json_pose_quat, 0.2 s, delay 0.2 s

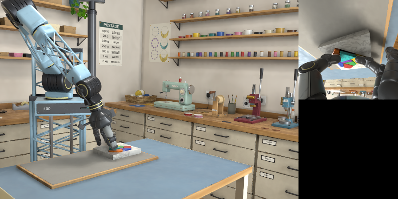R 575 211 905, -2 38 -93, -99 -11 -3, 38, tips 0 -32 158, 30 112 166, 0 29 160, -30 112 167. Camera 1848 -12 1254, -95 29 -11, 29 96 4
{"arm": {"position": [0.575, 0.211, 0.905], "rotation": [0.137, -0.732, 0.654, 0.134], "gripper": 0.038, "thumb": [0.000, -0.032, 0.158], "index": [0.030, 0.112, 0.166], "middle": [0.000, 0.029, 0.160], "ring": [-0.030, 0.112, 0.167]}}

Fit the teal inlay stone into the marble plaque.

{"arm": {"position": [0.576, 0.210, 0.905], "gripper": 0.040, "thumb": [0.000, -0.033, 0.158], "middle": [0.000, 0.030, 0.160]}}
